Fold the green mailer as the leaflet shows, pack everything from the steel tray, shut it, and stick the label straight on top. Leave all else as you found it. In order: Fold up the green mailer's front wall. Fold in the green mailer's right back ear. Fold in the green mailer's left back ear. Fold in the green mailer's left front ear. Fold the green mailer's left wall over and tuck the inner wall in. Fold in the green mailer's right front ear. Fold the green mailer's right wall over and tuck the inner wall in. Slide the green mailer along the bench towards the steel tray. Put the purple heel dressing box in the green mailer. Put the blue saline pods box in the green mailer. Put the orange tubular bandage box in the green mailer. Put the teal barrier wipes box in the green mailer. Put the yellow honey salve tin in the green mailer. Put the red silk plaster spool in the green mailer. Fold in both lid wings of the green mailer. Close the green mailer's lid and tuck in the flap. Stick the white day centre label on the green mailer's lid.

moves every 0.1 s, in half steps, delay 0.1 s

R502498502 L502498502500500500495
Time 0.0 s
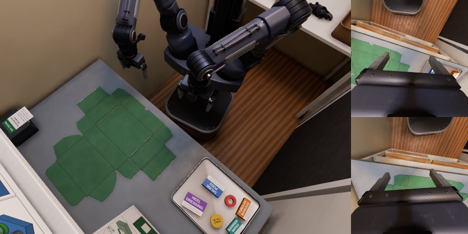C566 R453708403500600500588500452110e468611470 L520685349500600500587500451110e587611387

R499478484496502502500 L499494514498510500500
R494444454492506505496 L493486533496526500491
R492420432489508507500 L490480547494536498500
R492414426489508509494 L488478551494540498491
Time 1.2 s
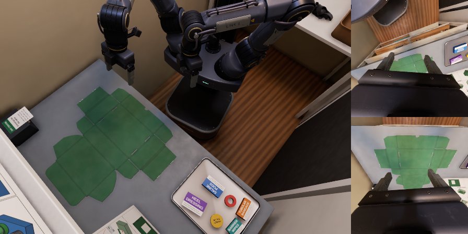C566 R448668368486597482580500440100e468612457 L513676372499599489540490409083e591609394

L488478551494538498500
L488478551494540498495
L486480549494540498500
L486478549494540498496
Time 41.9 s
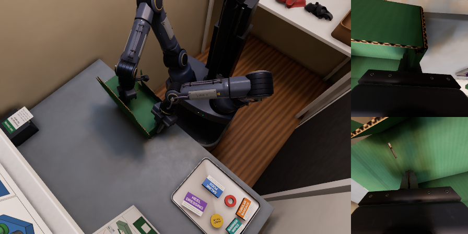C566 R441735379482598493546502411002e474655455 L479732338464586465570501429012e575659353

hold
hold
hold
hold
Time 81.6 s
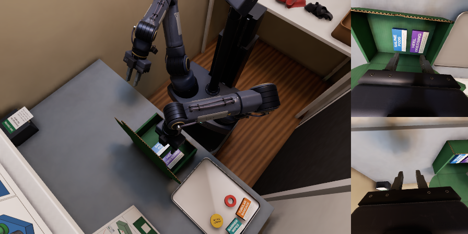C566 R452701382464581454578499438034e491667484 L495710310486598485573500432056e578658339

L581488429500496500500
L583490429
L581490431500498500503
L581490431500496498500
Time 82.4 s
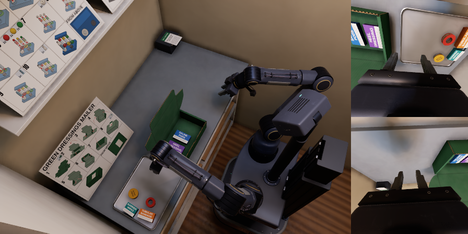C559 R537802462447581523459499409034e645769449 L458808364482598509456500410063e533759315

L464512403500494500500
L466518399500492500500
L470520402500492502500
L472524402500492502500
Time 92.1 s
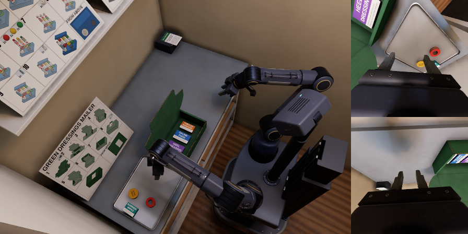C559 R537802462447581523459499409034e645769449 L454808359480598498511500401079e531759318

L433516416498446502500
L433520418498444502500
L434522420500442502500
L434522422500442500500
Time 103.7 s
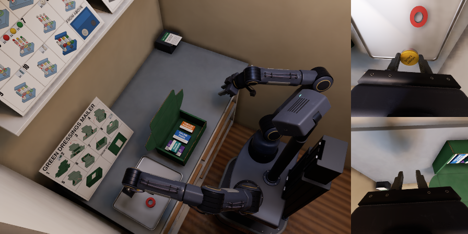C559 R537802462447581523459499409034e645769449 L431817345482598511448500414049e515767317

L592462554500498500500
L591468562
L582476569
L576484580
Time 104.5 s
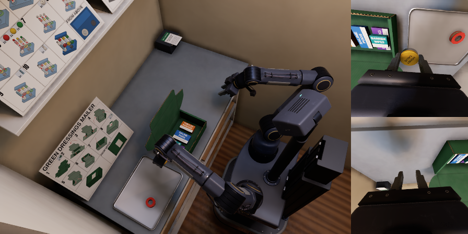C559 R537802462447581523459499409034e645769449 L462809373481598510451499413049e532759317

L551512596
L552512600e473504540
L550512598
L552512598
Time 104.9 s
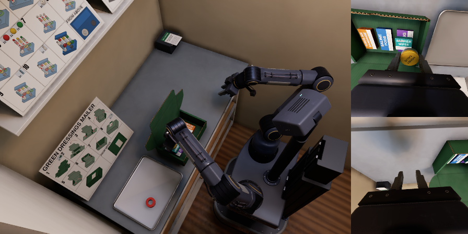C559 R537802462447581523459499409034e645769449 L474812397482598510451499413049e528759324

L553512596
L544510576
L520504536
hold
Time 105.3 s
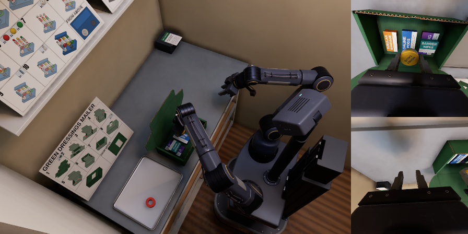C559 R537802463447581523459499409034e645768449 L483814414482598510451499413049e524760336

hold
hold
L500498498500498500500
L500502498
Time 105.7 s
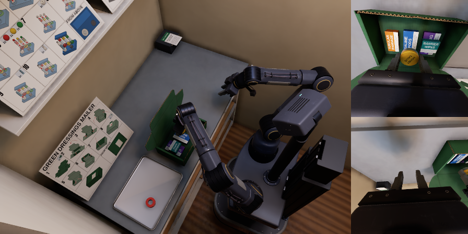C559 R537802463447581523459499409034e645768449 L483814414482598510451500413049e524760336

L502524498
L502548498
L500560498
L500558498
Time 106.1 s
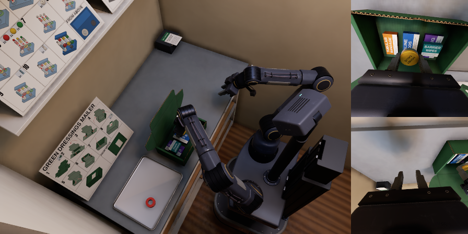C559 R537802463447581523459499409034e645768449 L483821414482598510451500413049e524760336

L500550498
L500538498500500500510
L500518498500500500508
hold
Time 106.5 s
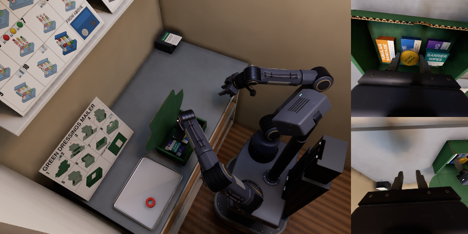C559 R537802463447581523459499409034e645768449 L483831414482598510451500413049e523761337

hold
L502492498
L502458498
L501422496
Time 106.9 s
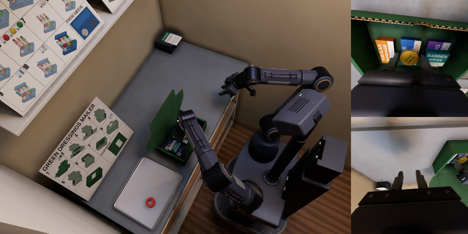C559 R537802463447581523459499409034e645768449 L483830414482598510451500413057e522761337

L494408485
L485422467
L472450440500500500503
L457472416500500500505
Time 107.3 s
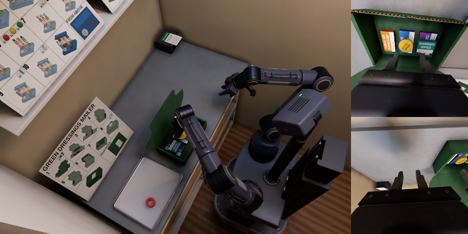C559 R537802463447581523459499409034e645768449 L481813410482598510451500413057e525760334

L453488405
L452490403
L452490403
L452488403500500500504
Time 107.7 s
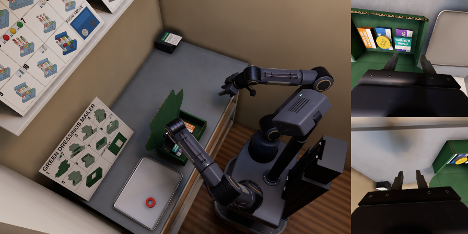C559 R537802462447581523459499409034e645768449 L471810390482598510451500413062e528759324

L451488405
L452488403
L454494403
L456498401
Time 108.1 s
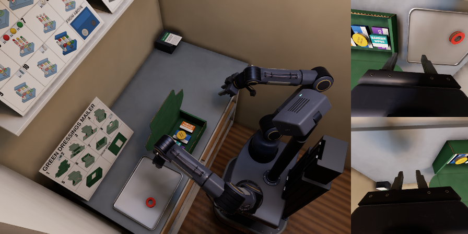C559 R537802462447581523459499409034e645768449 L461808370482598510451500413066e532759316

L459508404
L462514400500500500503
L466524403
L468530403
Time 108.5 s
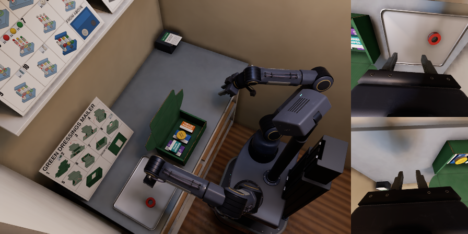C559 R537802462447581523459499409034e645768449 L452810350482598511451501413067e534759312

L470534402
L473532408
L484520440
L496508477
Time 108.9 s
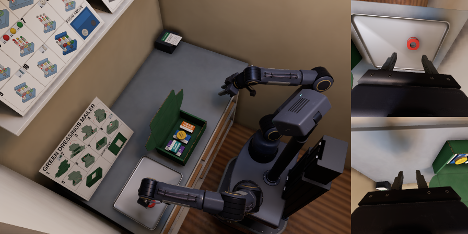C559 R537802462447581523459499409034e645768449 L446816333482598511451501413069e533760310

hold
hold
L500522500500500502495
L500546498500500502491
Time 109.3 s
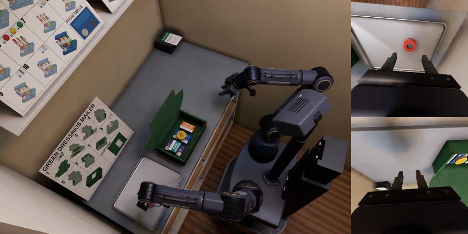C559 R537802462447581523459499409034e645768449 L446818330482598510451500413069e533760309

L501558496
L500554498
L500546498
L500532498
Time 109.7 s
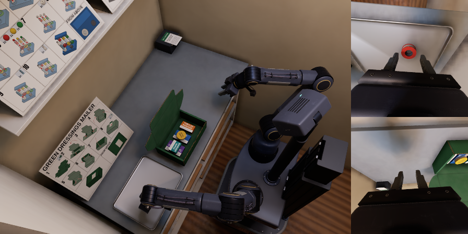C559 R537802462447581523459499409034e645768449 L445829329482598510451500413060e532760309

L502526498
L502524500
L502514500
hold
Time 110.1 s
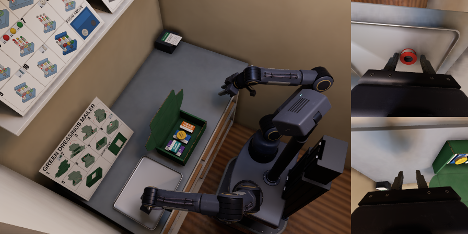C559 R537802462447581523459499409034e645768449 L445835329482598510451500413060e531761309

hold
L500498500500500500475
hold
hold
hold
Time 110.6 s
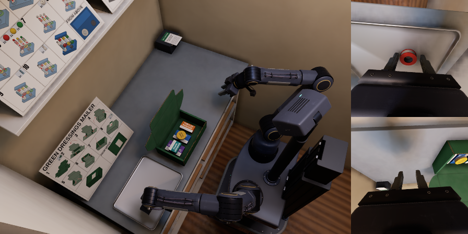C559 R537802462447581523459499409034e645768449 L445836329482598510451500413053e531761309

hold
hold
L502492498
L502460498
L503426505
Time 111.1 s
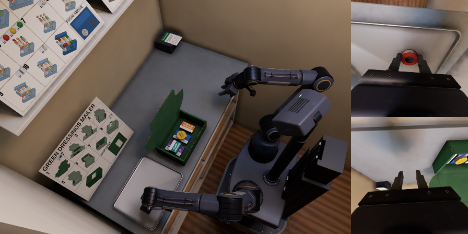C559 R537802462447581523459499409034e645768449 L445836329482598510451500413045e531761309

L508414524
L515418543
L522432571
L530446588
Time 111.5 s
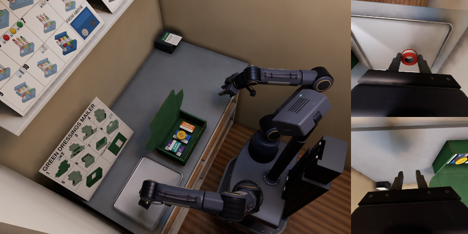C559 R537802462447581523459499409034e645768449 L446822332481598510451500413045e534759310

L534458599
L538464600
L541474602
L544484599
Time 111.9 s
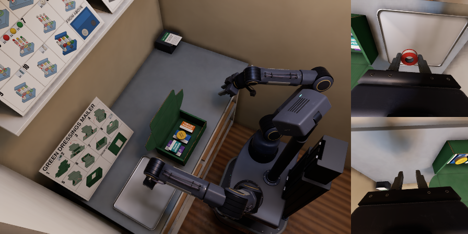C559 R537802462447581523459499409034e645768449 L453810353481598510451500413045e534759312

L548494599
L552502600
L554508600
L554508598
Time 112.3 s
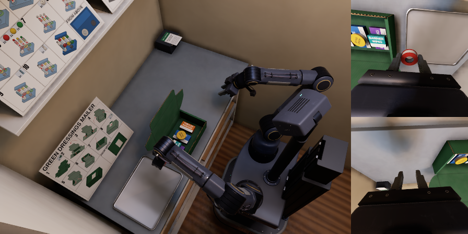C559 R537802462447581523459499409034e645768449 L463808374482598510451500413045e532758317

L552510598
L552510598e475506542
L553510596
L554510598
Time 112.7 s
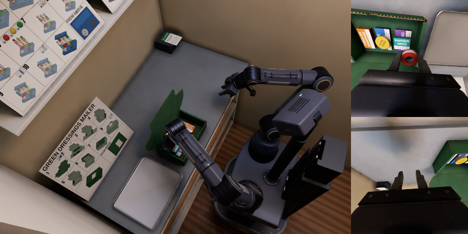C559 R537802462447581523459499409034e645768449 L473811395481598510451500413045e528759324

L553508596
L553508596
L553510596
L549510592
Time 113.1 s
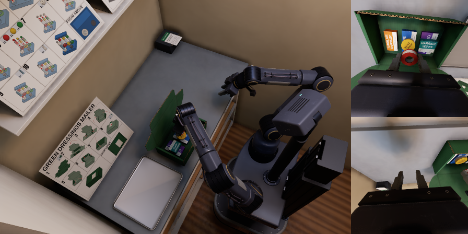C559 R537802463447581523459499409034e645769449 L484813415482598510451500413045e525760337

L531504556
L513500520
hold
hold
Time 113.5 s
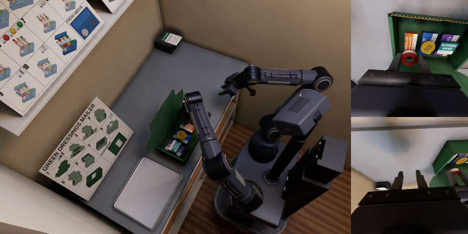C559 R537802463447581523459499409034e645769449 L491814428481598510451500413045e524762347

hold
hold
L501498496
L499498494
hold
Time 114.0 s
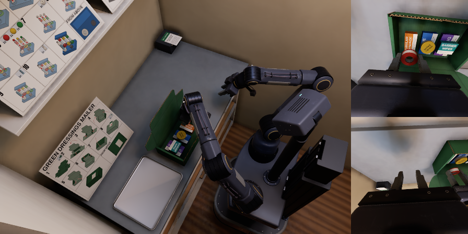C559 R537802463447581523459499409034e645769449 L491814428482598510451500413045e524762347

hold
hold
R500496490504476490500 L502522498
R497492481506452479500 L502546498
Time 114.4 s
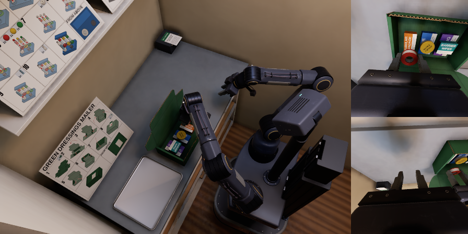C559 R537802462447582523460499408034e645769449 L491814428482598510451500413045e524762347

R496490477506442475500 L501560496
R496490477506442475500 L501556496
R498492477506442475500 L502546498
R499492480506440475500 L502534500500500500510
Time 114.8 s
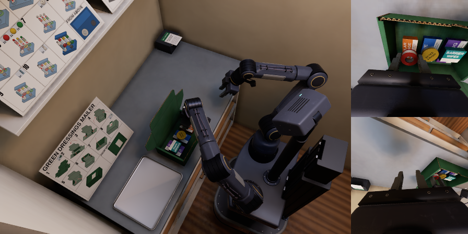C559 R536800458456590506501507400034e639766452 L491826428482598510451500413045e523762346

R499490480506440475500 L500518498500500500508
R501490480507440473500 L500500498
R499490480506442475500 L500458498
R501490482506442475500 L502416498
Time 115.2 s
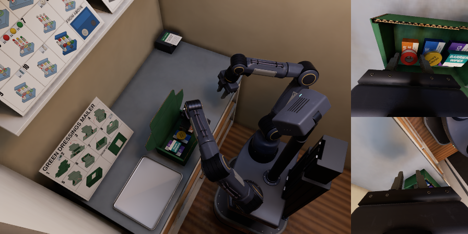C559 R536799455472596496539508408034e628762453 L491830428482598510451500413055e522763347

R501490484508442475500 L502394498
R500490486506446477500 L502396498500502500500
R502494490505464485500 L507410495506514501500
L514434490510530502496
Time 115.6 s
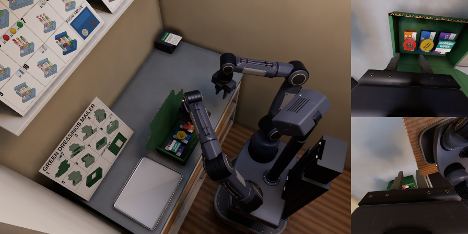C559 R536797452493600493576500435034e617758451 L491808428482598511450500414053e524762347

R503498496 L517466485516544503500
L521492485520554503500
L523508482522558504500
L525514482524562504495
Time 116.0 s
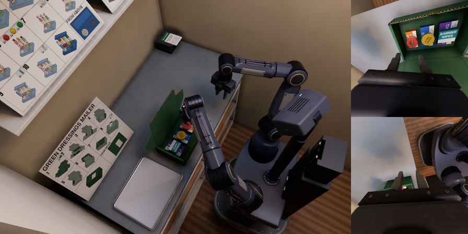C559 R536797451495600494577500437034e615758451 L494802425486595528424508435049e526759337

L528518480524562504500
L528518480524562504500
L528516478524562504500e503504446
L528516478522562504495
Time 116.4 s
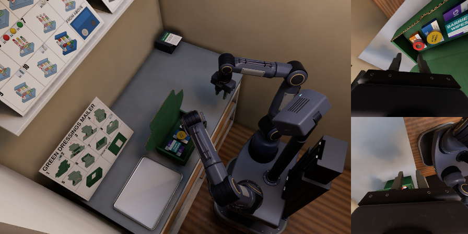C559 R536797451495600494577500436034e615758451 L500806421500588547404513476044e529759323

L528516476524564504500
L530516479524564504500
L530516477524562504500
L533516475523564506496
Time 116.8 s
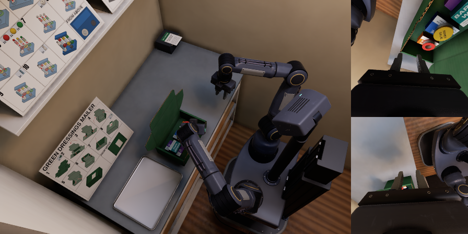C559 R536797451495600494577500436034e615757451 L506810417521580556403510522039e529760315

L531516473523564506500
L529516474522560504500
L517510485512536502500
hold
